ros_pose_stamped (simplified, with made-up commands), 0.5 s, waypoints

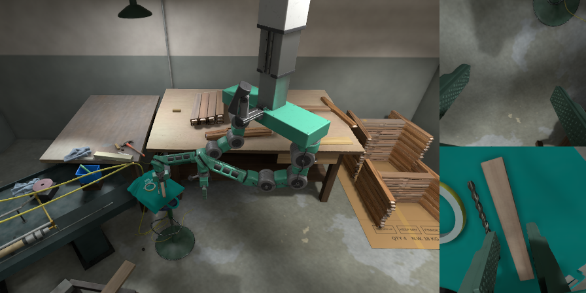R 456 -520 720, 0 0 -100, -92 40 0, 33. L 350 -149 917, 0 0 -100, -58 -81 0, 104. Base. Camera 1005 793 2122, -51 -61 -60, -77 64 0
right_pose: {position: {x: 0.4559, y: -0.5202, z: 0.7195}, orientation: {x: -0.549, y: 0.836, z: 0.000, w: 0.001}}
right_gripper: {position: 0.0332}
left_pose: {position: {x: 0.3503, y: -0.1494, z: 0.9165}, orientation: {x: 0.952, y: -0.306, z: 0.000, w: 0.000}}
left_gripper: {position: 0.1040}
base: {forward: 0.0000, left: 0.0000, turn_left: 0.000}

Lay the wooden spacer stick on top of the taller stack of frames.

right_pose: {position: {x: 0.4563, y: -0.5184, z: 0.6985}, orientation: {x: -0.543, y: 0.840, z: 0.002, w: 0.001}}
left_pose: {position: {x: 0.3501, y: -0.1492, z: 0.9162}, orientation: {x: 0.953, y: -0.304, z: 0.002, w: 0.000}}
base: {forward: -0.0003, left: 0.0006, turn_left: -0.001}
